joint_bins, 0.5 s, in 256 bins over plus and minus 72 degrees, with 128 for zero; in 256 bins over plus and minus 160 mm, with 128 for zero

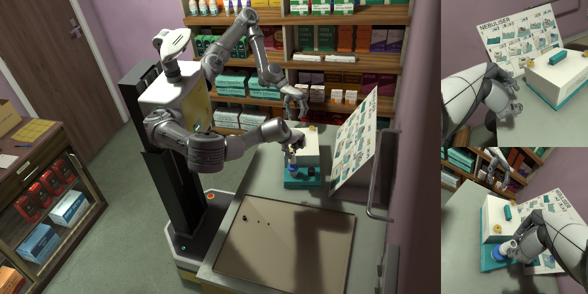R joints 102 58 -108 130 65 -26 39, 528 -29 167, 0 0 -100, 36 93 0, 9, tips 16 33 134, 17 67 135, 7 49 67, -11 47 60. L joints 42 100 -83 142 -3 -30 116, 462 289 109, 9 -36 -93, -99 3 -11, 31, tips 15 -27 134, 26 -74 135, 7 -74 135, -11 -44 71. Torso joints 665. Base. Camera 832 -1061 1168, -39 65 -65, 91 37 -18

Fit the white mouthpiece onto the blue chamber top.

124 129 130 128 123 128 130 0 128 128 128 128 128 128 128 128 128 128 128 128 128 128 128 128 128 128 128 76 128 128 128 128 128 128 128 128 128 128 128 128 128 128 128 128
